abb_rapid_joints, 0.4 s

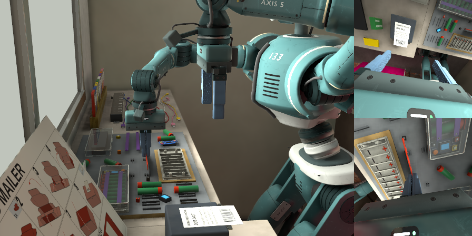R joints 96 5 -101 75 -82 81 -22, 484 36 63, 0 0 -100, 100 2 0, 1. L joints -6 120 25 105 123 -97 26, 360 381 285, 0 0 -100, 0 -100 0, 110. Torso joints 362. Base. Camera 517 1170 485, -10 -96 -27, -99 11 0
T_ROB_R: MoveAbsJ [95.6,4.7,-101.1,75.1,-81.8,81.1,-21.8], vmax, fine, tool0;
T_ROB_R: g_MoveTo 0.7;
T_ROB_L: MoveAbsJ [-6.4,119.7,24.9,105.3,123.2,-97.1,25.8], vmax, fine, tool0;
T_ROB_L: g_MoveTo 110.0;
Set_torso [362.2];
Set_base [0.0,0.0,0.0];

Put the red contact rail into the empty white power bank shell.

T_ROB_R: MoveAbsJ [96.2,7.1,-101.7,87.0,-83.2,79.4,-11.3], vmax, fine, tool0;
T_ROB_R: g_MoveTo 0.0;
